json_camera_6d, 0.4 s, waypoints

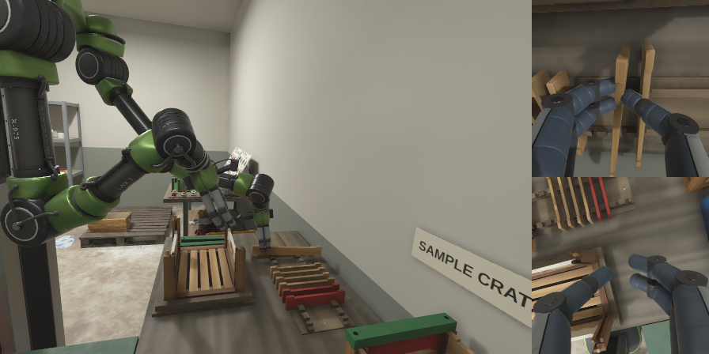R -92 102 617, 40 89 23, 9 21 -97, 18, tips 0 -18 146, 12 17 146, -12 17 146. L -6 248 938, 8 98 15, -13 -14 98, 2, tips 0 9 144, 12 -10 146, -12 -10 146. Base. Camera 490, 6 -98 -18
{"right": {"position": [-0.092, 0.102, 0.617], "rotation": [0.914, -0.406, -0.001, 0.092, 0.209, -0.974], "gripper": 0.018, "thumb": [0.000, -0.018, 0.146], "index": [0.012, 0.017, 0.146], "middle": [-0.012, 0.017, 0.146]}, "left": {"position": [-0.006, 0.248, 0.938], "rotation": [-0.988, 0.102, -0.114, -0.128, -0.139, 0.982], "gripper": 0.002, "thumb": [0.000, 0.009, 0.144], "index": [0.012, -0.010, 0.146], "middle": [-0.012, -0.010, 0.146]}, "base": [0.000, 0.000, 0.000]}

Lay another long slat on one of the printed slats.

{"right": {"position": [-0.092, 0.101, 0.617], "rotation": [0.913, -0.407, -0.001, 0.092, 0.209, -0.974], "gripper": 0.018, "thumb": [0.000, -0.018, 0.145], "index": [0.012, 0.017, 0.146], "middle": [-0.012, 0.017, 0.146]}, "left": {"position": [-0.043, 0.190, 0.936], "rotation": [-0.946, 0.007, 0.323, 0.322, -0.088, 0.943], "gripper": 0.001, "thumb": [0.000, -0.018, 0.127], "index": [0.012, 0.013, 0.134], "middle": [-0.012, 0.013, 0.134]}, "base": [0.000, 0.000, 0.000]}
